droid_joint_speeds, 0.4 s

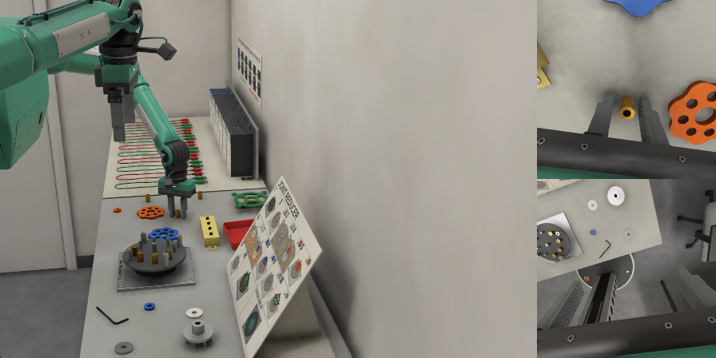R joints 125 65 -100 128 114 -98 63, 409 -288 510, 0 0 -100, 0 -100 0, 110. L joints 62 63 -109 102 -117 52 -59, 438 386 12, 0 0 -100, -94 35 0, 30. Torso joints 817. Base. Camera 609 -1414 843, 6 93 -37, 100 -6 1

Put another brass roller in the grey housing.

[0.00, 0.00, 0.00, 0.00, 0.00, 0.00, 0.00, 0.00, 0.00, 0.01, 0.00, 0.01, -0.01, 0.00, 0.01, 1.00, 0.000, 0.000, 0.000, 0.000]
